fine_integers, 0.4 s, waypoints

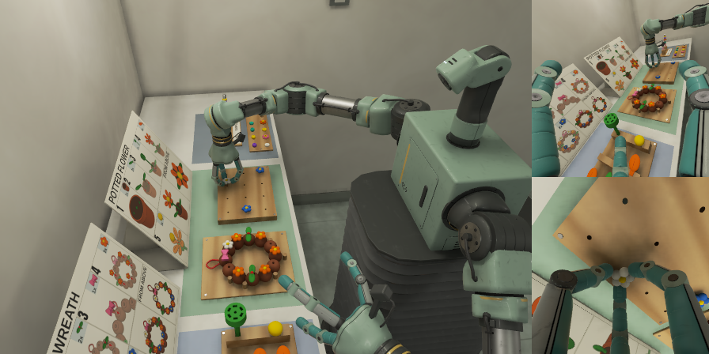R 567 -323 48, 0 0 -100, -32 95 0, 23, tips 0 -19 146, 17 10 146, -17 9 147. L 407 290 294, 52 -85 -7, -82 -52 23, 142, tips 0 82 147, 71 -41 147, -71 -41 147. Base. Camera 515 683 871, -6 -77 -63, -100 9 -1
56674,-32319,4758,-5144,30964,11,2265,0,-1888,14592,1745,952,14650,-1710,879,14696,40694,29015,29409,17055,-7171,13968,14210,0,8202,14656,7109,-4104,14653,-7109,-4104,14653,0,0,0

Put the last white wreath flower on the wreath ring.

56707,-29940,9149,-6216,30849,16,787,0,-1496,14421,935,534,14333,-908,586,14395,40658,28995,29417,17053,-7180,13977,14210,0,8202,14656,7111,-4105,14652,-7111,-4105,14652,7,6,1
